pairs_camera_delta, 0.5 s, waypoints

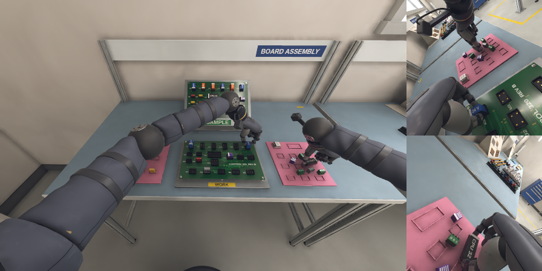R 438 100 607, 0 74 67, 97 -16 17, 30, tips 15 15 124, 15 77 125, 7 44 69, -9 40 61, -20 40 55. L 197 33 654, 0 74 67, -100 1 -1, 5, tips 15 -33 124, 16 -61 125, 7 -45 63, -10 -42 56, -22 -41 51. Base. Camera 516, 0 -74 -67

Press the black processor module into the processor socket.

R: position x=-48 y=-42 z=-32 rotation rx=+0.1 ry=-14.7 rz=-13.4 grip=-15 thumb thumb_x=+1 thumb_y=+14 thumb_z=-2 index index_x=+1 index_y=-14 index_z=-2 middle middle_x=+0 middle_y=+0 middle_z=-5 ring ring_x=-1 ring_y=+1 ring_z=-4 little little_x=+0 little_y=+1 little_z=-3 | L: position x=-6 y=-21 z=-20 grip=+14 thumb thumb_x=+0 thumb_y=+13 thumb_z=+0 index index_x=-1 index_y=-12 index_z=+0 middle middle_x=+0 middle_y=+2 middle_z=+3 ring ring_x=+0 ring_y=+1 ring_z=+3 little little_x=+0 little_y=+0 little_z=+3
